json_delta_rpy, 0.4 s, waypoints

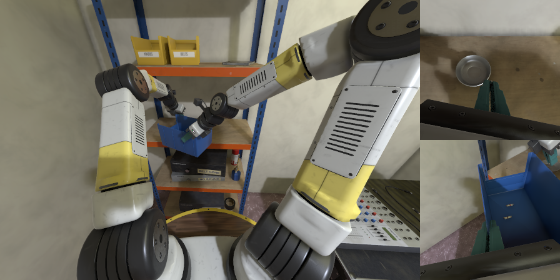R 505 104 146, 38 61 -70, 87 -49 3, 3. L 867 180 94, 58 -19 -79, -35 -94 -3, 6. Camera -45 -1 476, 85 -1 -52, -1 -100 0

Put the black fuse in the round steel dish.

{"right": {"position": {"x": 0.5, "y": 0.1, "z": 0.4}, "rotation": {"roll": 0.1, "pitch": -0.4, "yaw": 0.0}, "grip": 0.00}, "left": {"position": {"x": 62.6, "y": 16.3, "z": -56.7}, "rotation": {"roll": -1.0, "pitch": 2.6, "yaw": 0.3}}}
